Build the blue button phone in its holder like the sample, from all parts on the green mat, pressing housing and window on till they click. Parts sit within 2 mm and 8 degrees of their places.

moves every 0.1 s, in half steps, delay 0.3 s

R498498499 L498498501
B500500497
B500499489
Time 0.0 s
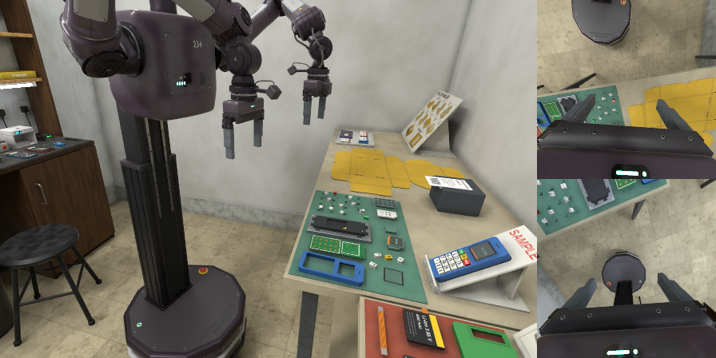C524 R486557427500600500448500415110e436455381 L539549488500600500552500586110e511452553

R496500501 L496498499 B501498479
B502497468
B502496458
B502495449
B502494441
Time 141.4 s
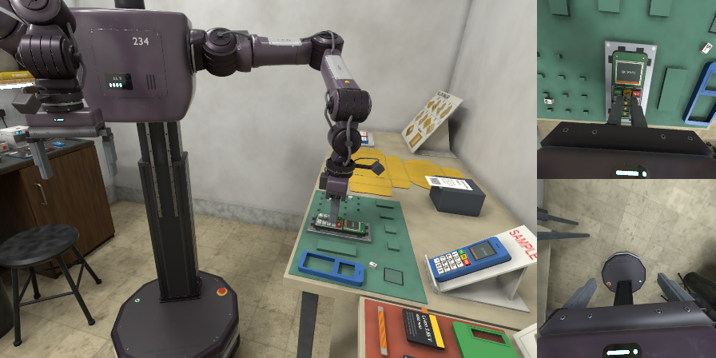C524 R407557383500600501401500485110e339455392 L545599413500600500470500405014e540496479

hold
hold
hold
hold
hold
hold
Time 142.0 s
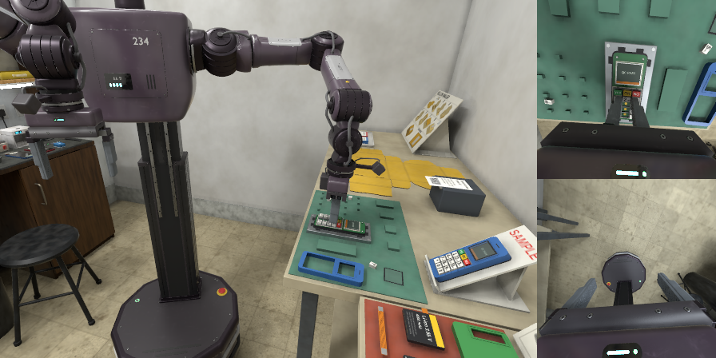C524 R407557383500600501401500485110e339455392 L545599413499600500470500405018e540496479

L498490501
L498486501500504500500
L502488491500526500500
L507492479500552500505
L514496461499574498500
L520498445499588498500
L525500433500598500500
L527500426500604500505
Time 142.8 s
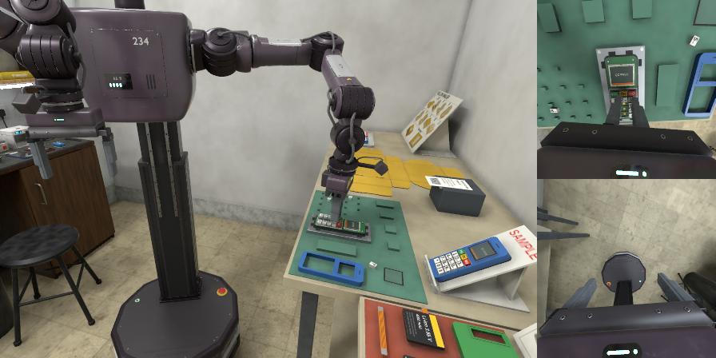C524 R407557383500600501401500485110e339455392 L546596410499600500445500416018e541499476

L528502422498606499500
L528504422498606499500
L526506429499600498500
L521510440499592498500
L515514456499580498503e482502434
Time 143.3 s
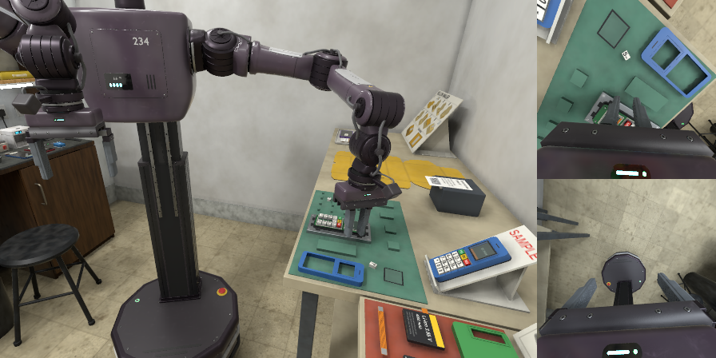C524 R407557383500600501401500485110e339455392 L555597390500600499400500496023e539512457

L509514473499566498500e487492452
L505506488499538498494
L500500500
hold
L496498501498500501504
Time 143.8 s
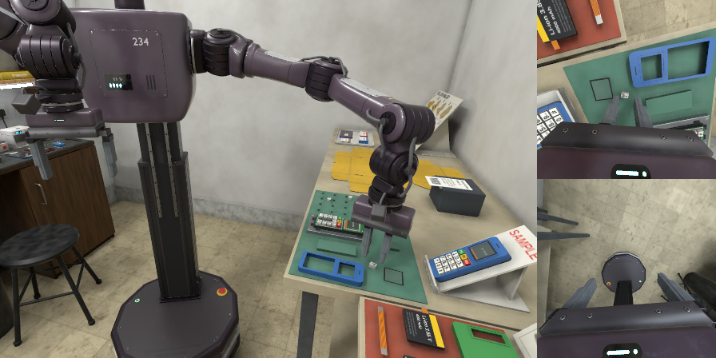C524 R407557383500600501401500485110e339455392 L560601376500600500424500565026e536513444

hold
hold
L499496502
hold
hold
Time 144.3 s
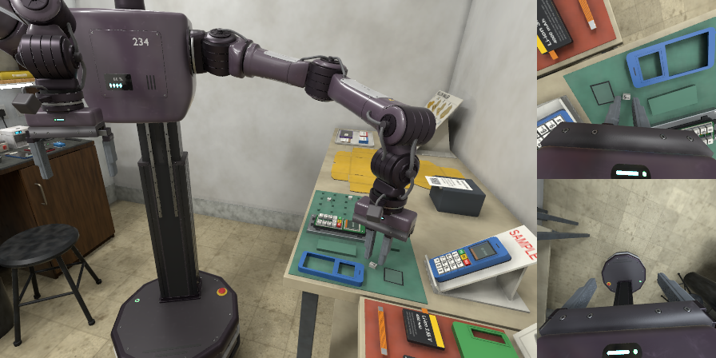C524 R407557383500600501401500485110e339455392 L560601376500600500425500566020e536513444

L497504503
L497510503
L496510501
L496506501
L497502503
hold
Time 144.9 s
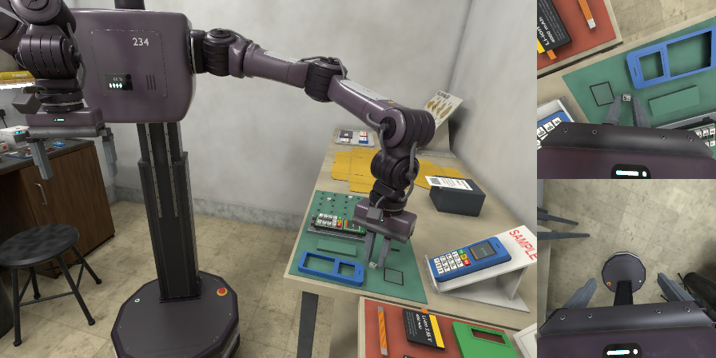C524 R407557383500600501401500485110e339455392 L560603376500600500425500566020e535514443

hold
L499496502501500498490
hold
L496498501500500500500
hold
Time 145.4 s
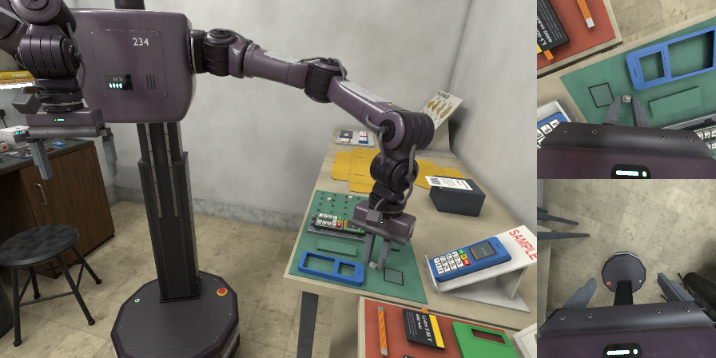C524 R407557383500600501401500485110e339455392 L560603377500600500425500566020e535514443

L497498503
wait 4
L497498505
hold
L497498503
hold
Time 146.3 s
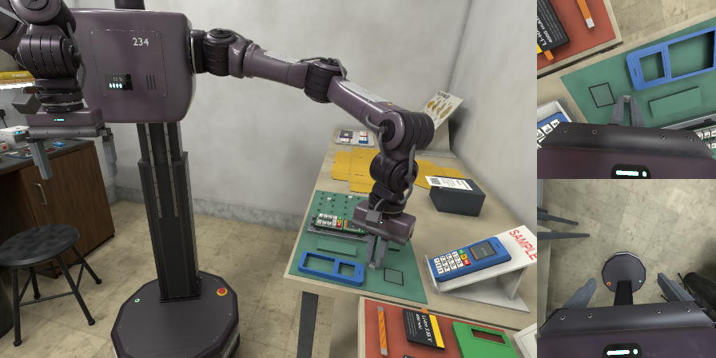C524 R407557383500600501401500485110e339455392 L560603377500600500425500566009e535514443

hold
L497490503
L497482503
L498470501
L498464501e501480496
L497474503
hold
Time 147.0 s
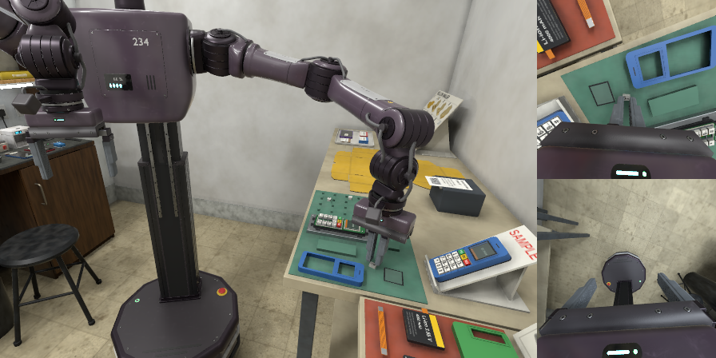C524 R407557383500600501401500485110e339455392 L560601377500600500425500566009e536513444

hold
hold
L498490501
L499484502
Le499490496
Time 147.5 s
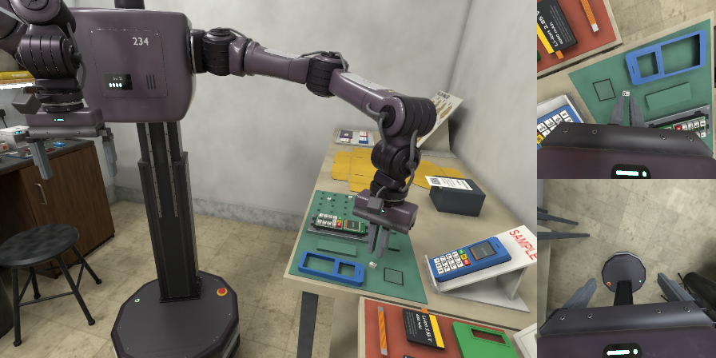C524 R407557383500600501401500485110e339455392 L560597377500600500425500566009e536510444

L497498503500500500511
L498518501
L499536502
L499528502
L497508503498498501500
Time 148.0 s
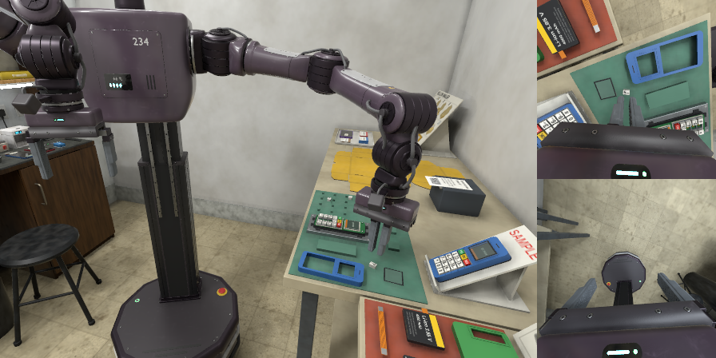C524 R407557383500600501401500485110e339455392 L560597377500600500425500566009e536509444

hold
hold
hold
L498496501
hold
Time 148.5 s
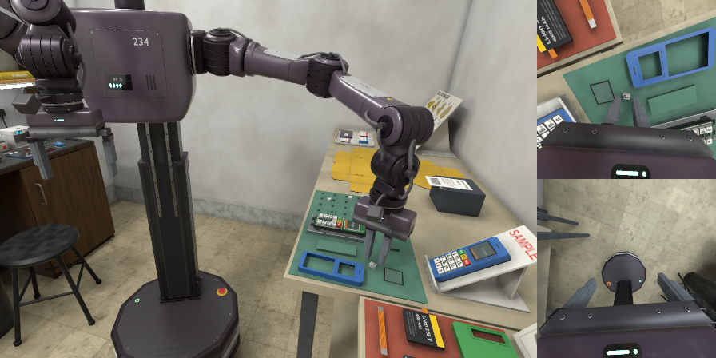C524 R407557383500600501401500485110e339455392 L560601377500600500424500565020e536511444

hold
hold
L497504503
L496512501500502500500
L496512501
L498506501
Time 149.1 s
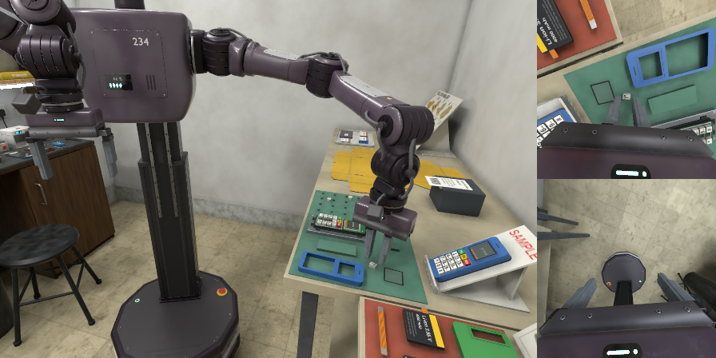C524 R407557383500600501401500485110e339455392 L560601377500600500424500565020e536511444

hold
L497498503
L497496503499500498490
hold
L497498503500500500500
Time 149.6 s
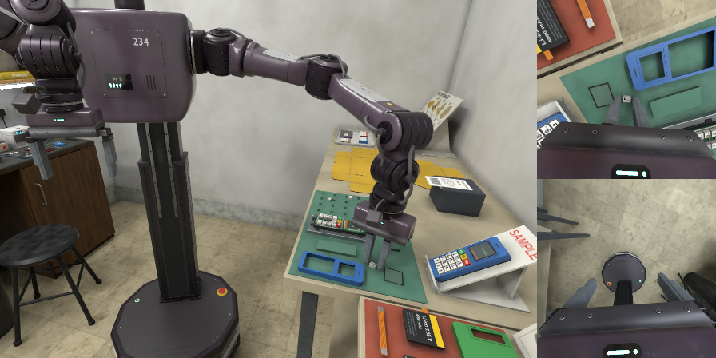C524 R407557383500600501401500485110e339455392 L560604376499600500425500566020e536512443

L499498502
hold
hold
hold
hold
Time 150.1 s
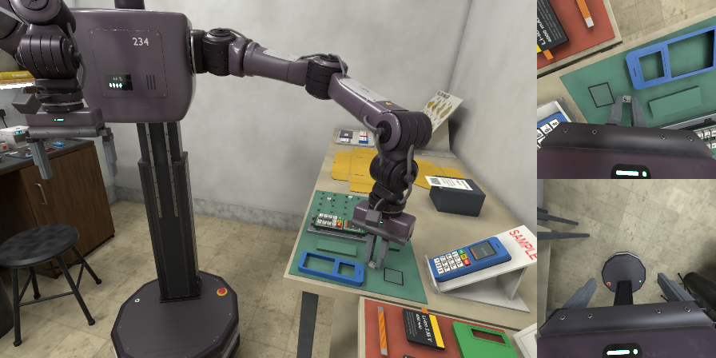C524 R407557383500600501401500485110e339455392 L560604377500600500425500566014e536511443

L497488503
L495478504500496500500
L491472513500474500500
L487472527500448500500
L480476547500426500500
L471480562500412500500
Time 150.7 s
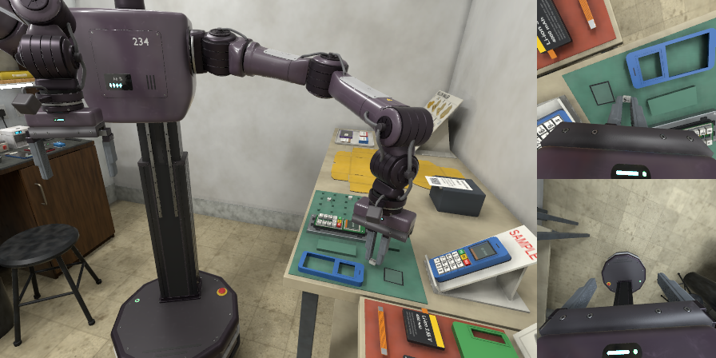C524 R407557383500600501401500485110e339455392 L559600377500600500420500560014e537510445

L465484574500402500500
L460488582500396500500
L459492584501394502500
L458496582501394502500
L463500575500400500500
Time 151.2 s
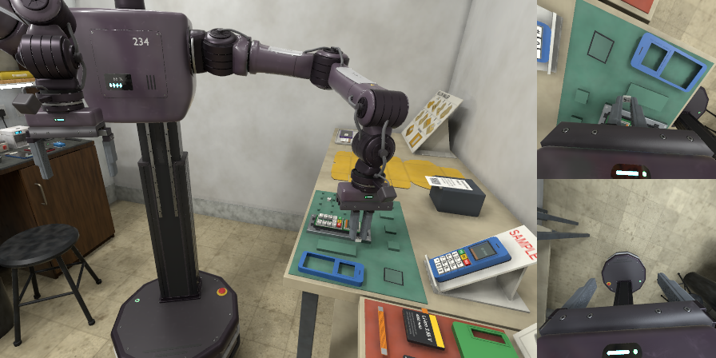C524 R407557383500600501401500485110e339455392 L551595394501600500402501480014e541506464

L469502567500408500500
L477502550501420502500
L484500533501436502500
L490500517500462500500
L495502505
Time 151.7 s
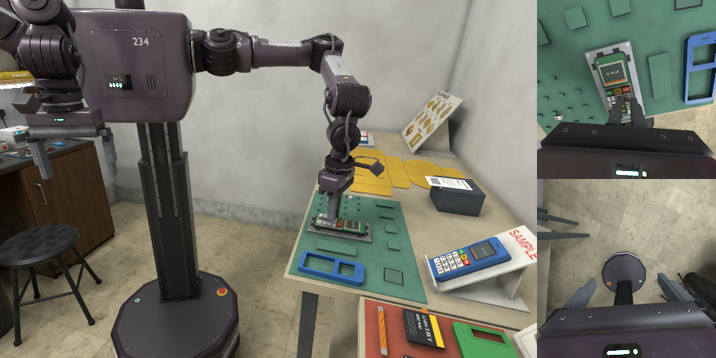C524 R407557383500600501401500485110e339455392 L542596413500600500455500411014e540497480

hold
L498500501
hold
L499500502
hold
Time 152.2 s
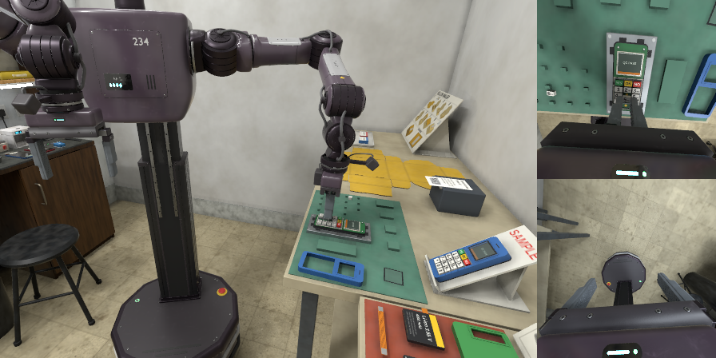C524 R407557383500600501401500485110e339455392 L541596414500600500470500405014e540496482

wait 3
L498504501
L498510501
L496510501
L497506503
L499500502
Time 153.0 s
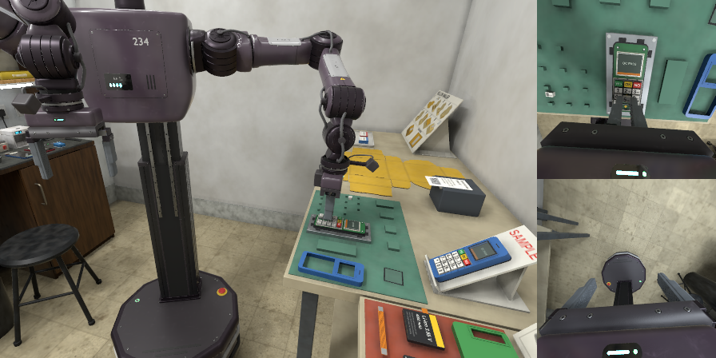C524 R407557383500600501401500485110e339455392 L541598414500600500470500405014e540496481

hold
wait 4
L498496501
hold
hold
L499500502
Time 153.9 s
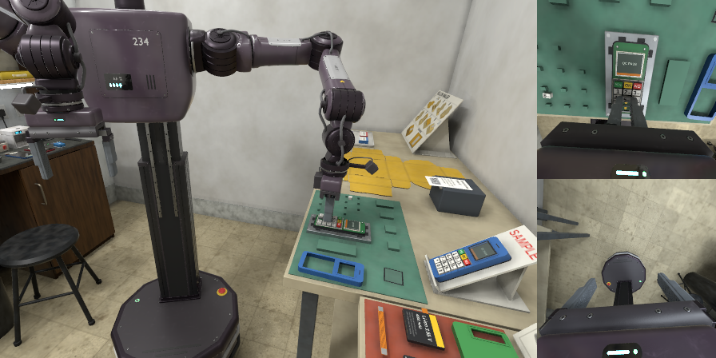C524 R407557383500600501401500485110e339455392 L541598414500600500470500405014e540496481

L499502502
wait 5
L498500501
L496500501
hold
L495500504
L497500505
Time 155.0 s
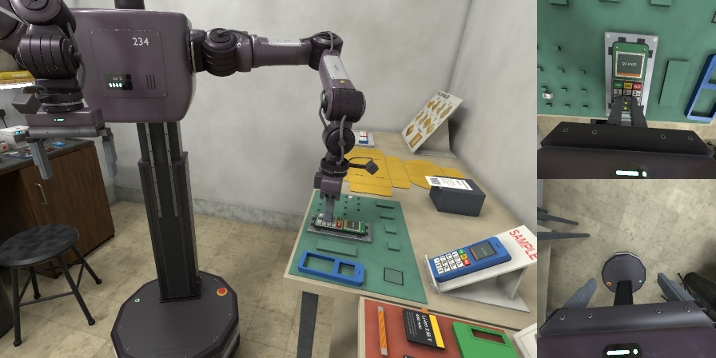C524 R407557383500600501401500485110e340455392 L541599414500600500470500405014e540496481

L499500504
hold
L498500501
hold
hold
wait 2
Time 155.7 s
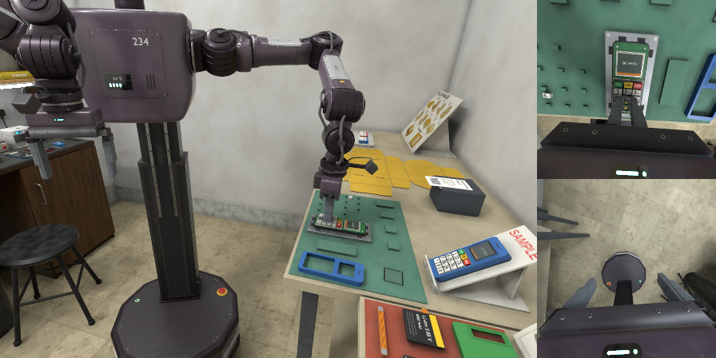C524 R407557383500600501401500485110e339455392 L541599414500600500470500405014e540496481

L498498501500500500514
hold
hold
hold
L499498502500500500490
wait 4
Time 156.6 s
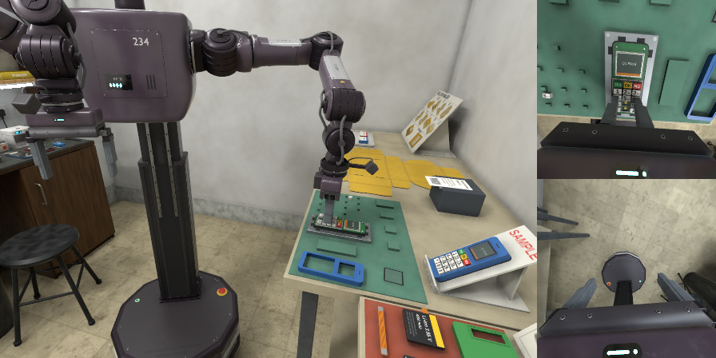C524 R407557383500600501401500485110e339455392 L541599414500600500470500405028e540496481

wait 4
L499498502499500498496
hold
L498498501
L500498500498500501506
hold
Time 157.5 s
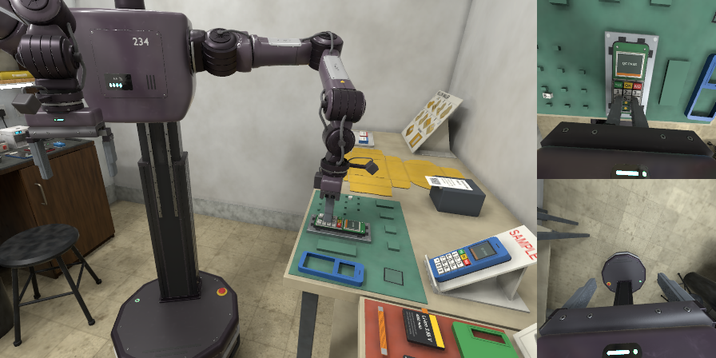C524 R407557383500600501401500485110e339455392 L542599414500600500470500405016e540496481

hold
L498498501500500500515
L498498501500500500504
hold
hold
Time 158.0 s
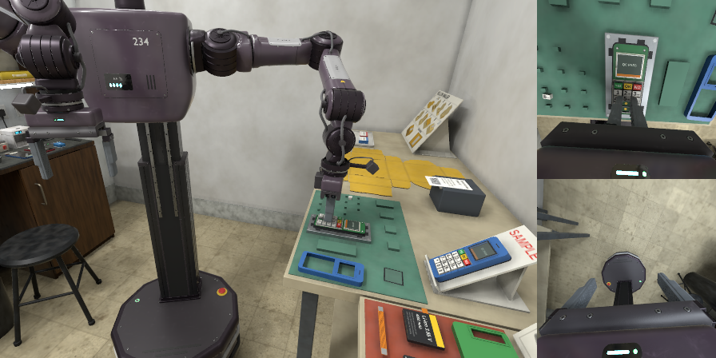C524 R407557383500600501401500485110e339455392 L542599414500600499470499405021e540496481

hold
hold
L499498502
hold
hold
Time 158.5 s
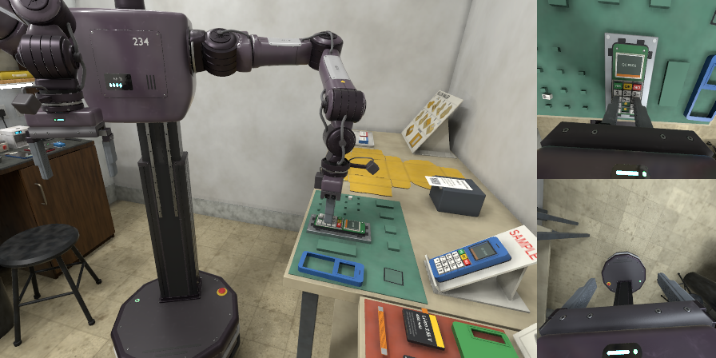C524 R407557383500600501401500485110e339455392 L542599414500600500470500405018e540496481

L499492502
L500484506
L503486524500502500500
L506492552500504500506e492484539
L514498587500504500500
L521500613500506500500
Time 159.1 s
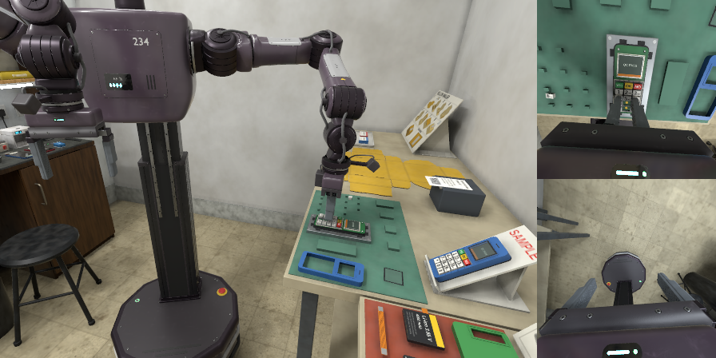C524 R407557383500600501401500485110e339455392 L542597416500600500469500405018e540494483

L523506627500506500496
L521510621500506500500
L516516595500506500500
L512520565500504500507
L507512533
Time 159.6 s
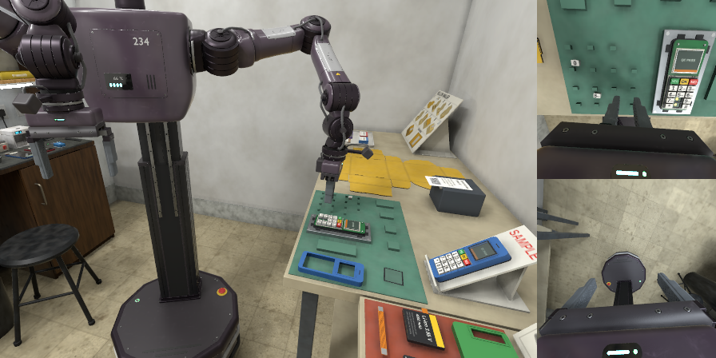C524 R407557384500600501401500485110e339455392 L548598445500600500464500407023e532482501

L501502510
hold
L497498503
hold
hold
